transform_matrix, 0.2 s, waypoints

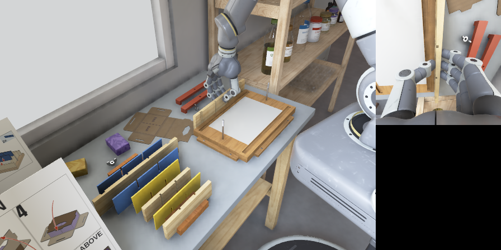R 607 -12 74, 9 3 -100, 96 26 10, 6, tips 0 -17 176, 30 12 178, 0 12 178, -30 13 178. Camera -114 569 675, 67 -39 -62, -55 -84 -6
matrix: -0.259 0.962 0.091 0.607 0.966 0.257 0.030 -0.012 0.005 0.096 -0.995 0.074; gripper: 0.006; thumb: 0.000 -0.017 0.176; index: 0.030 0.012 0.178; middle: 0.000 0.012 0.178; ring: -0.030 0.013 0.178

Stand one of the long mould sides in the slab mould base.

matrix: -0.259 0.962 0.092 0.607 0.966 0.257 0.029 -0.012 0.004 0.096 -0.995 0.077; gripper: 0.000; thumb: 0.000 0.003 0.167; index: 0.030 0.001 0.174; middle: 0.000 0.002 0.174; ring: -0.030 0.003 0.174
